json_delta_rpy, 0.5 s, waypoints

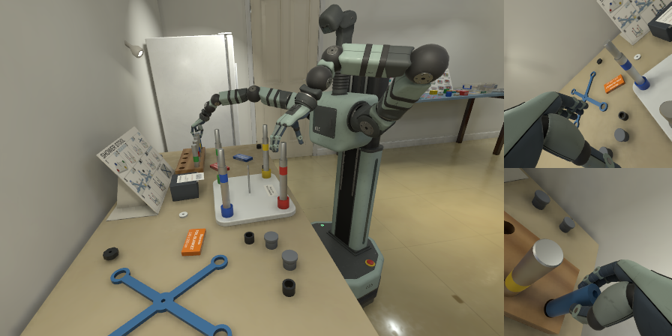R 539 -672 117, -1 0 -100, 84 -54 -1, 19, tips 13 24 104, 20 55 105, 5 57 105, -9 34 49. L 473 234 294, 0 0 -100, -100 0 0, 81, tips 13 10 103, 18 -89 104, 3 -89 105, -11 -90 102. Base. Camera 857 817 521, -38 -84 -40, -90 43 -5

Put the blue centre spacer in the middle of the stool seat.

{"right": {"position": {"x": -1.2, "y": 32.5, "z": 103.6}, "rotation": {"roll": 0.0, "pitch": 0.0, "yaw": 4.1}, "grip": 0.06, "thumb": {"thumb_x": 0.5, "thumb_y": 8.3, "thumb_z": -2.3}, "index": {"index_x": -1.2, "index_y": -3.6, "index_z": -0.8}, "middle": {"middle_x": -0.2, "middle_y": -5.1, "middle_z": -1.6}, "ring": {"ring_x": 0.0, "ring_y": 0.7, "ring_z": -1.0}}, "left": {"position": {"x": 0.0, "y": 0.1, "z": 0.0}, "rotation": {"roll": -0.1, "pitch": 0.0, "yaw": 0.0}}, "base": {"forward": 0.0, "left": -0.1, "turn_left": 0.0}}
